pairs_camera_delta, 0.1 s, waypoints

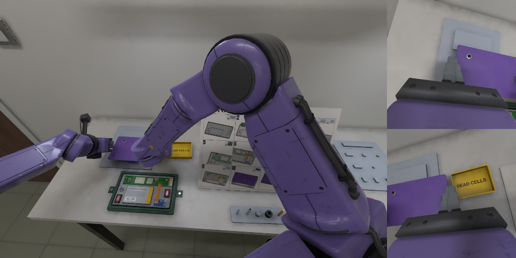R -118 71 685, 1 7 100, 100 8 -1, 0. L -329 61 694, 6 7 100, 100 2 -6, 0. Base. Head -26 46. Camera 601, 0 -70 -72

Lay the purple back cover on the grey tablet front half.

R: position x=+15 y=+33 z=-32 rotation rx=+0.0 ry=-0.1 rz=-0.5 | L: position x=+18 y=+34 z=-33 rotation rx=+0.1 ry=+1.0 rz=-0.2 grip=+1 | base forward=+0 left=+0 turn_left=-0.1 | head pan=+0.7 tilt=-0.1
